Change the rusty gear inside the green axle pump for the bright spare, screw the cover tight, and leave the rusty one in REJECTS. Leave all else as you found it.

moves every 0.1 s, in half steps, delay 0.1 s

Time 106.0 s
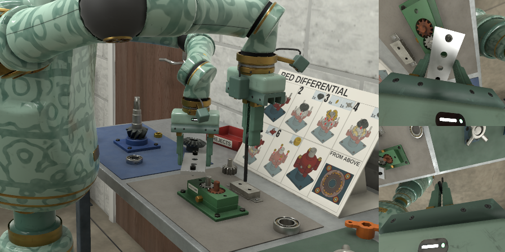C516 R530577489500600500551500414006e475515443 L505616570501600499401501516056e503547642

L432508562499606502500
L447530550499582502500
L464550533500554500500
L481564516502528501500
L492564503
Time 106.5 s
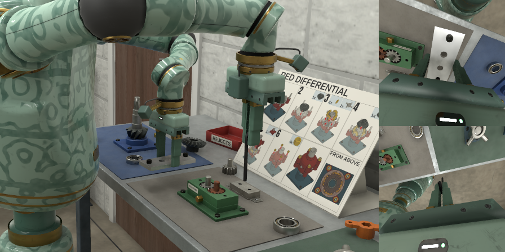C516 R530577489500600500551500414006e475515443 L490622585500600499446501584056e495555656

L498550499
L500534500
L500522500498500499500
L500516500
L498508499
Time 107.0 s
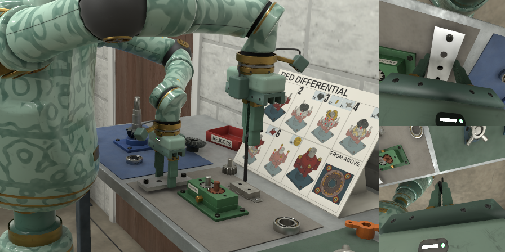C516 R530577489500600500551500414006e475515443 L489635585499600500449500586056e492564656

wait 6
L500498500
hold
hold
hold
L498500499500500500516
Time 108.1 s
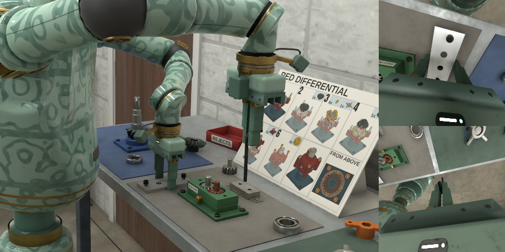C516 R530577489500600500551500414006e475515443 L489636585499600499449500586056e492564656

hold
hold
hold
L499496502
L499484502
L500464500
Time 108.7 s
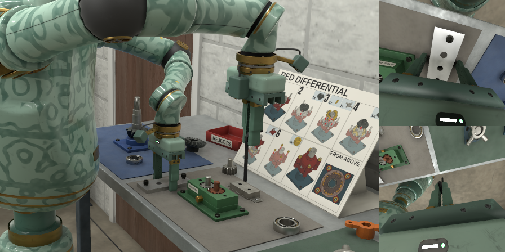C516 R530577489500600500551500414006e475515443 L489636585499600499449500586072e492564656

L501430498
L504404495500494500460
L528416472502462501460
L559444441502426501460
L579472421502404501485
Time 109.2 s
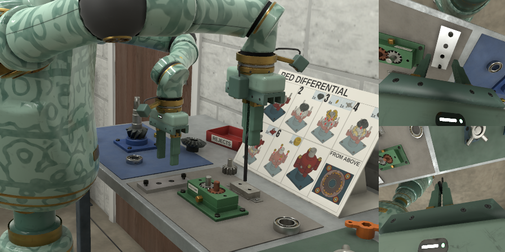C516 R530577489500600499551500414006e475515443 L492618582500600499439500579037e497552654

L586492413502394501500
L586500413500392500500
L582502418499396497500
L565502437499420497500
L541502460501450498500
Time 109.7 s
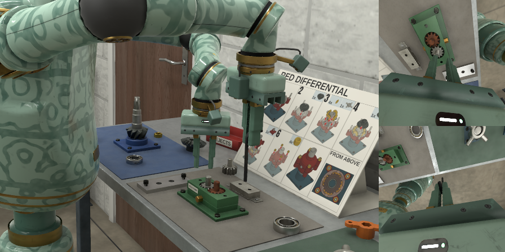C516 R530577489500600499551500414006e475515443 L515615560499600500400499495022e505544630

L520500482499476497500
L507498494498492499500
L500500500
hold
hold
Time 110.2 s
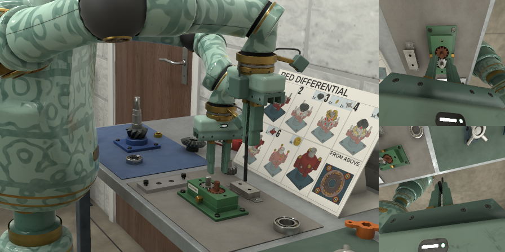C516 R530577489500600500551500414006e475515443 L520615554500600500404500471022e506544623

hold
L499510502
L499524502
L500532500
L498534499
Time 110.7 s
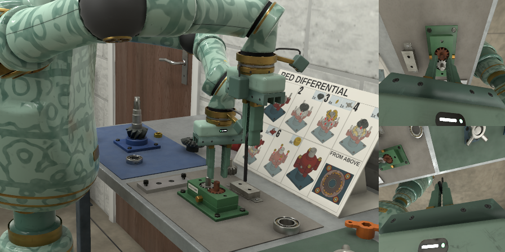C516 R530577489500600500551500414006e475515443 L520619554500600500404500472022e506545623

L498530499
L498524499
L500514500
hold
hold
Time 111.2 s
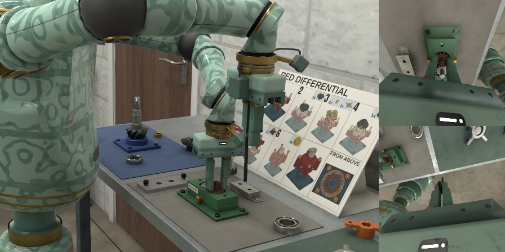C516 R530577489500600500551500414006e475515443 L520625554500600500404500471022e505550622

L497498501500500500478
hold
hold
L500498500
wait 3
L498488499
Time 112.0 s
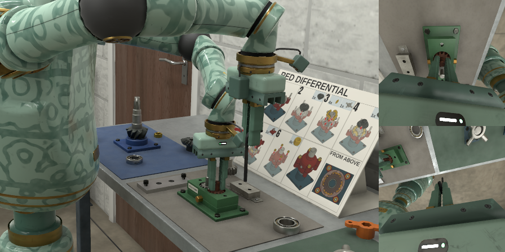C516 R530577489500600500551500414006e475515443 L520625554500600500404500471013e505550622

L498476499
L500470500
L501464503
L499448513
L501436530
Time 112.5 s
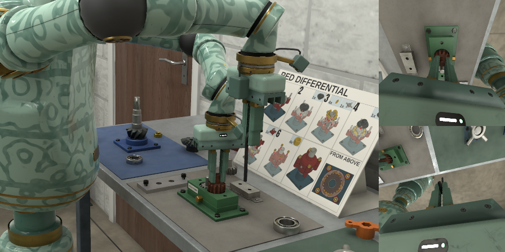C516 R530577489500600500551500414006e475515443 L520619554500600500404500472013e506546623

L506454569
L510480604
L510496621500500500500
L510498626
L510498626
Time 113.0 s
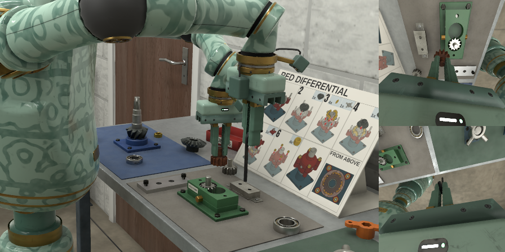C516 R530577489500600500551500414006e475515443 L522610575500600499404500472013e503540643

L510500626
L512500626
L513500625
L510500626
L511500624
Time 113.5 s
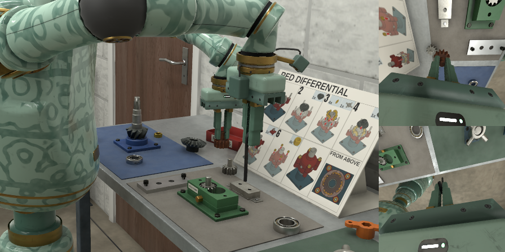C516 R530577489500600500551500414006e475515443 L526610609500600499404500472013e489540669

L511498624
L511498624
L511500624
L512498622
L511498624
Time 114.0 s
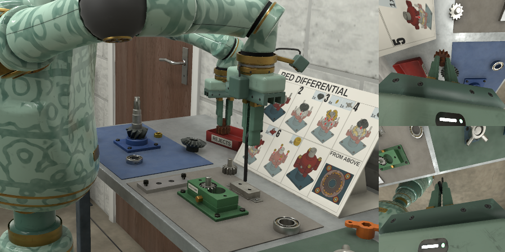C516 R530577489500600500551500414006e475515443 L529610642500600499404500472013e472541684

L512498622
L512500620
L512502616
L509516595
L505530566
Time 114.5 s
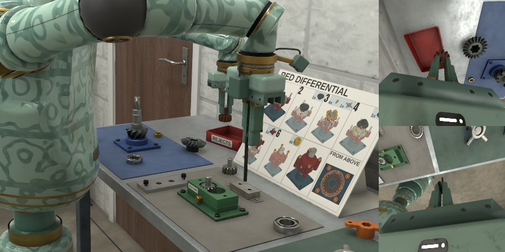C516 R530577489500600500551500414006e475515443 L532610676499600499404499472013e462542690

L502536533
L501534509
L501522498
hold
hold
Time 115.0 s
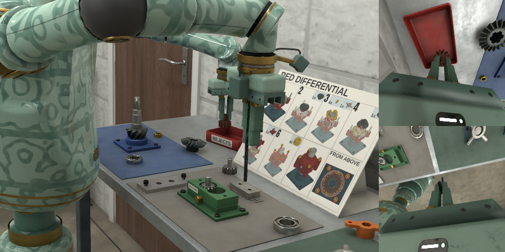C516 R530577489500600500551500414006e475515443 L532619685500600500404500472013e463545689

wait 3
L499496497
hold
hold
L500498500
hold
L500500500
L500510500
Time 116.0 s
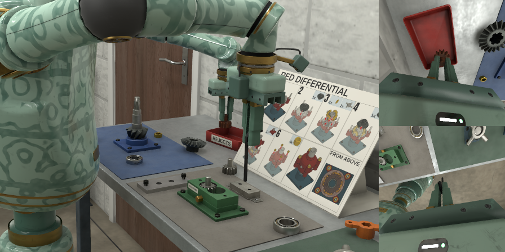C516 R530577489500600500551500414006e475515443 L533619685500600500404500472013e463544689

L501522498
L501532498
L500538500
L500532500
L498524499e506502496
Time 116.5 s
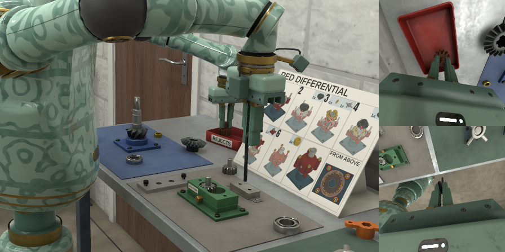C516 R530577489500600500551500414006e475515443 L533626684500600500404500472013e465547688

L498516499
L500510500
L498506499
hold
hold
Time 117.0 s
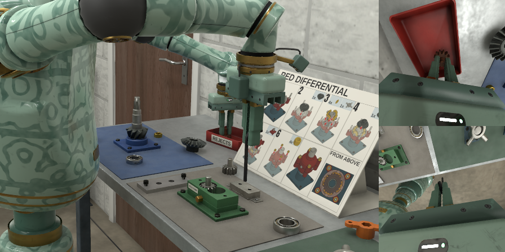C516 R530577489500600500551500414006e475515443 L533630684500600500404500472013e466548687

L500498500
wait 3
L498500499500500500510
L498500499500500500509
hold
hold
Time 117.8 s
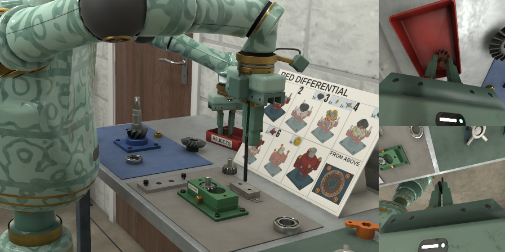C516 R530577489500600500551500414006e475515443 L533630684500600500404500472022e466548687

L499498502
L499486502
L500470500
L498440493
L497412484500500500516
L498420450
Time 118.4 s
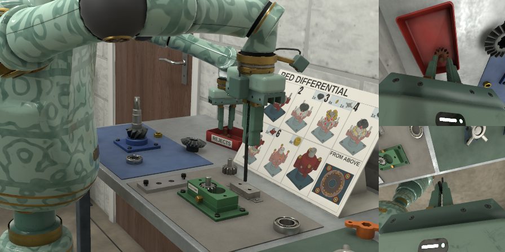C516 R530577489500600500551500414006e475515443 L533623684500600500404500472022e465546688

L497446411
L498474386
L498490380
L497498377e538496478
L495500376e547494471
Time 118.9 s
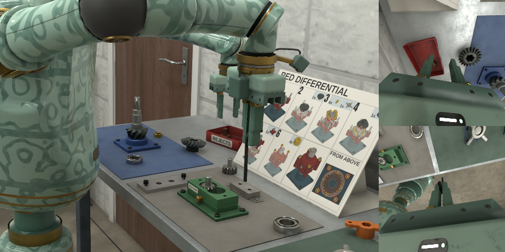C516 R530578489500600500551500414006e475515443 L533611661500600500404500471038e467542687

L497498377
L498498380
L497500379
L496502385
L497514405
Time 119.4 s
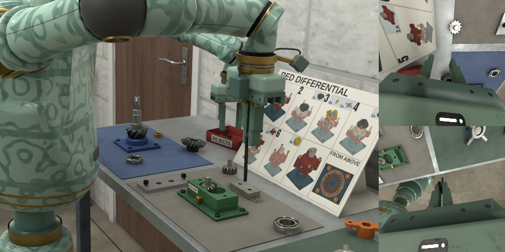C516 R530577489500600500551500414006e475515443 L532611627500600501404500471038e482542676

L498528431
L497536463
L499538487
L500524500
L499508502
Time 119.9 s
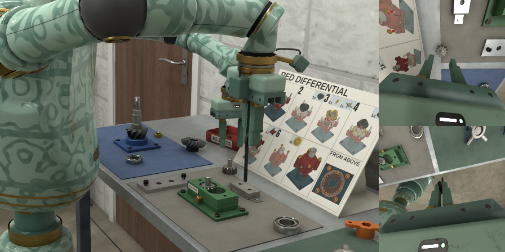C516 R530577489500600500551500414006e475515443 L532618611500600500404500471038e490546667

hold
hold
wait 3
L497500501
hold
hold
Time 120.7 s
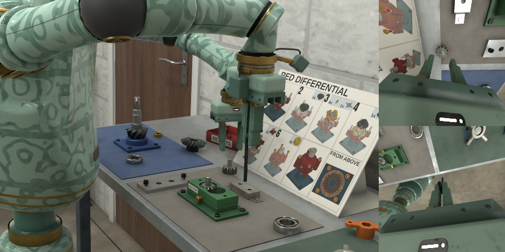C516 R530577489500600500551500414006e475515443 L532620612500600500404500471038e489547667

hold
L500512500
L500526500
L499534502
L499536502
L500534500
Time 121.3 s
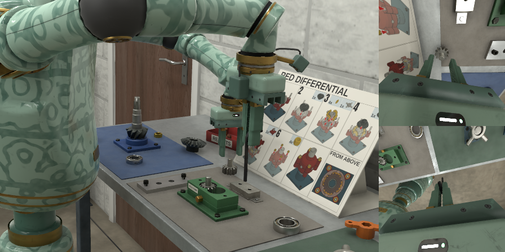C516 R530577489500600500551500414006e475515443 L532625612500600500404500472038e489549666

L500528500
L500514500
L498504499
hold
hold
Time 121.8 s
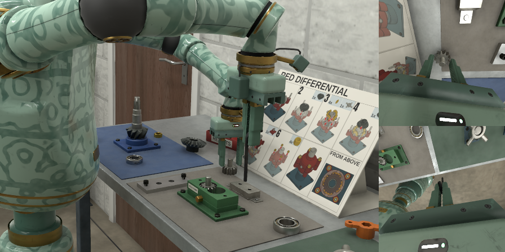C516 R530577489500600500551500414006e475515443 L532631612500600500404500472038e489553665

L500498500500500500462
hold
hold
hold
L498496499
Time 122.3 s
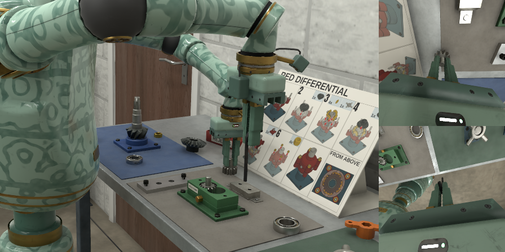C516 R530577489500600500551500414006e475515443 L532631612500600500404500472014e489553665

L498482499
L500462500
L498430493
L495408479
L487422444
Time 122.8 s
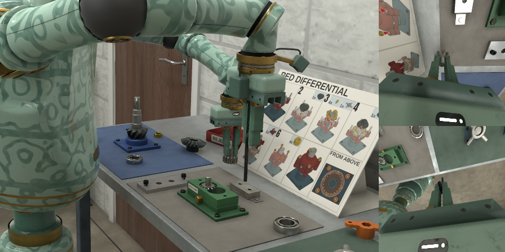C516 R530577489500600500551500414006e475515443 L532620611500600500404500471014e490549666

L479450409e539466448
L476474388
L476488384
L474496381
L474496381
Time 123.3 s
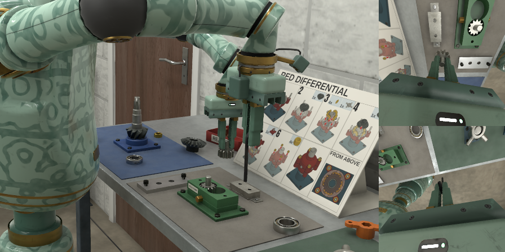C516 R530578489500600500551500414006e475515443 L527610584500600501404500471014e499541652

L473498385
L476500393
L482510416
L487522444
L493530474
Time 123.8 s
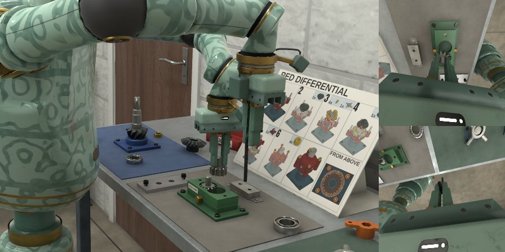C516 R530577489500600500551500414006e475515443 L521612557500600501404500471014e506541627

L497532492
L500520500
hold
hold
hold
L497498501499494497500
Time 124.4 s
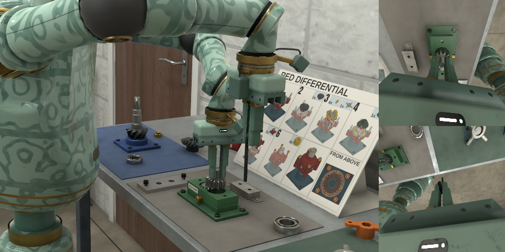C516 R530577489500600500551500414006e475515443 L520618555500600500404500471014e506546623

L497502501496484494500
L499506502493480491500
L499508502493478491500
L498508499494484493500
L498508499497492497500
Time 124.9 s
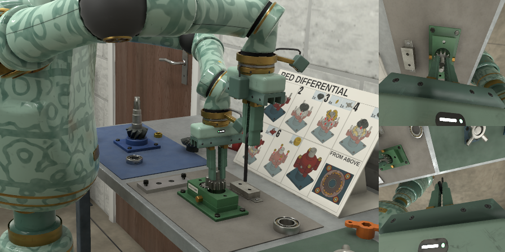C516 R530577489500600500551500414006e475515443 L520619555506600496409504458014e506546626

L500508500
L500508500
L498508499
L499512502
L500498500
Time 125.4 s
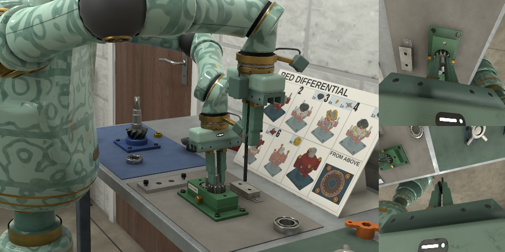C516 R530577489500600500551500414006e475515443 L520621555508600495411505455014e505548626

hold
hold
hold
hold
hold
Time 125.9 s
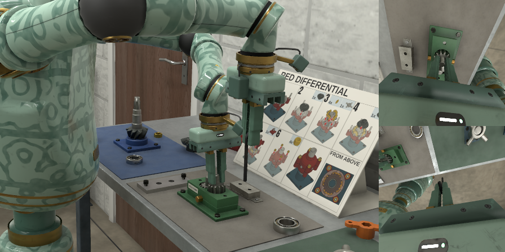C516 R530577489500600500551500414006e475515443 L520621554508600495411505455014e505547626

hold
L499502502
L499506502
L499510502
L500510500
L500508500
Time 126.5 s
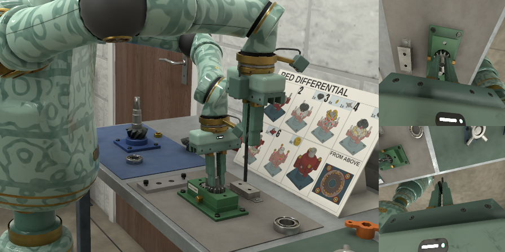C516 R530578489500600500551500414006e475515443 L520623555508600495411505455014e505548626

L500508500500500500500
L500508500
L500506500
hold
L499502502
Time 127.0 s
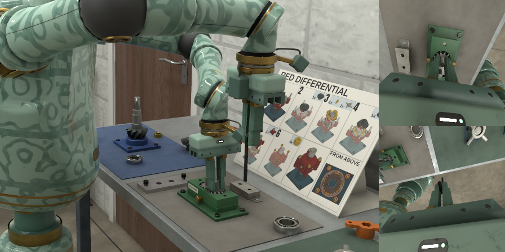C516 R530577489500600500551500414006e475515443 L520625555507600495411504455014e505550626

hold
hold
L500498500
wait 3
L500500500500500500510
L500500500500500500508
hold
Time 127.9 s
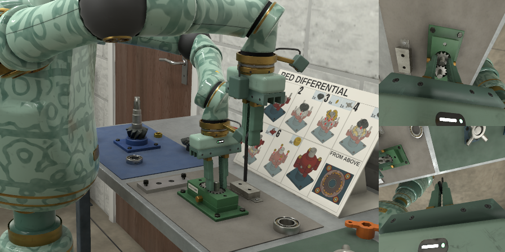C516 R530577489500600500551500414006e475515443 L520625555507600495411504455023e505550626

hold
L497494501
L499482502
L493470508502510501540
L473464526504536500540
L453468544504564500540
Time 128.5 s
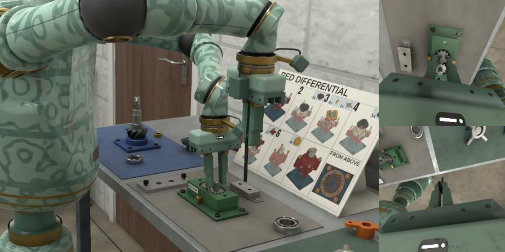C516 R530577489500600500551500414006e475515443 L520622555507600496409504458035e505548627

L438482562506584500514
L428494571508598501500
L426500572509604504500
L426502570509602504500
L426506570507598505500
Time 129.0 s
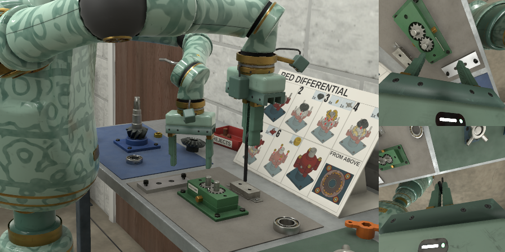C516 R530577489500600500551500414006e475515443 L503617571504600497407504535076e502546643

L435514563505586504500
L456530543503560503500
L474540524501534503500
L488540508502514501500
L497530501
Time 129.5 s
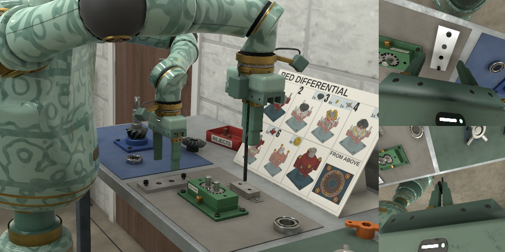C516 R530577489500600500551500414006e475515443 L490623585500600500448500585076e496552655

L498514499
hold
hold
L500508500
L502520501
